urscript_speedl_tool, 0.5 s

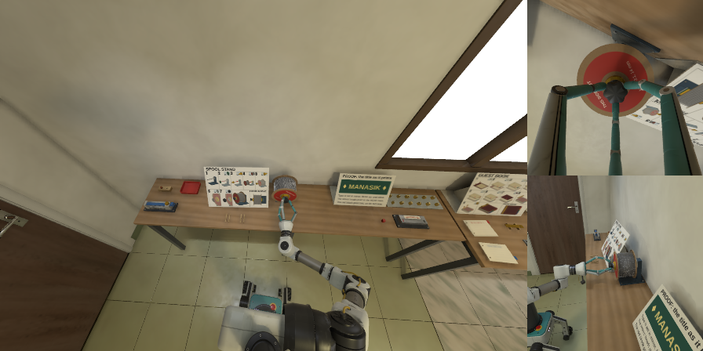R 137 1010 562, 5 0 100, -99 -10 6, 39, tips 0 -25 199, 23 13 199, -22 14 199. Base. Camera 1905, 0 79 61, 100 0 0

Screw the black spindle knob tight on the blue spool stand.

speedl(in_tool([0.001, 0.000, 0.000, 0.00, 0.01, 1.98]), a=5)
rq_move(220)
set_thumb([0.000, 0.000, 0.000])
set_index([0.000, 0.000, 0.000])
set_middle([0.000, 0.000, 0.000])
set_base([0.000, 0.000, 0.000])
